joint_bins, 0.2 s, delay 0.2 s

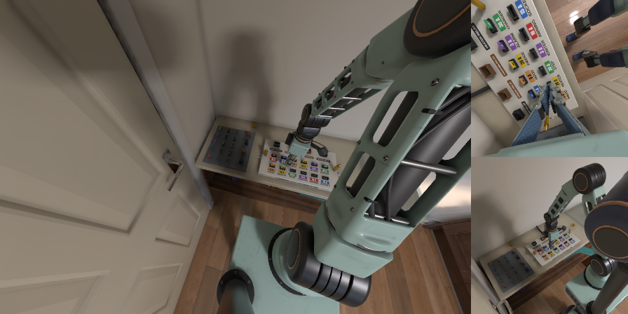R joints 3 25 8 128 -6 27 -71, 401 27 90, 0 1 -100, -99 16 0, 3. Torso joints 440. Base. Camera -13 155 702, 52 15 -84, 28 -96 0

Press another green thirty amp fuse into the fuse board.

130 132 127 128 126 123 124 0 128 128 128 128
